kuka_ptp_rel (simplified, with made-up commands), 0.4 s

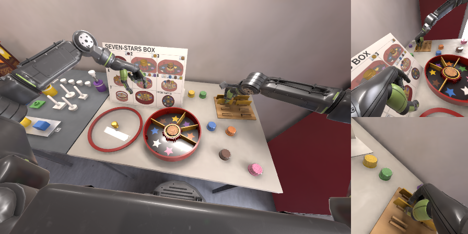R joints 92 46 -106 93 59 -51 58, 589 -220 36, 0 0 -100, 100 6 0, 0, tips 15 41 125, 17 55 125, 6 44 71, -10 40 64, -21 39 57. L joints 83 58 -73 87 117 -72 -18, 495 224 159, -26 -23 -94, -63 78 -1, 33, tips 15 -14 124, 15 -80 125, 6 -43 74, -10 -40 66, -22 -39 60. Torso joints 365. Base. Camera 97 9 505, 59 7 -80, 11 -99 0

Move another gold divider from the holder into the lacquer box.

R: PTP_REL {A1 1.94, A2 0.65, A3 1.05, A4 1.01, A5 2.44, A6 -1.85, A7 -2.03}
R: SET_middle({middle_x 0.0, middle_y 0.1, middle_z -4.2})
R: SET_ring({ring_x 0.2, ring_y -0.2, ring_z -4.1})
R: SET_little({little_x 0.0, little_y 0.1, little_z -2.8})
L: GRIP(33.3)
